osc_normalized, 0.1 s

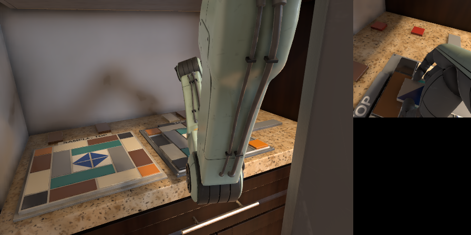R 621 -235 39, 44 10 -89, 3 -100 -9, 25, tips 23 26 129, 23 86 131, 8 54 76, -14 52 68. Base. Camera -129 171 341, 88 -36 -32, -39 -92 -3

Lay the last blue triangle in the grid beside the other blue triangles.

[-0.098, 0.038, -0.002, 0.014, 0.007, -0.007, 0.83, 0.000, 0.000, 0.000, 0.000, 0.000, 0.000, 0.000, 0.000, 0.000, 0.000, 0.000, 0.000, 0.000, 0.000, 0.000]
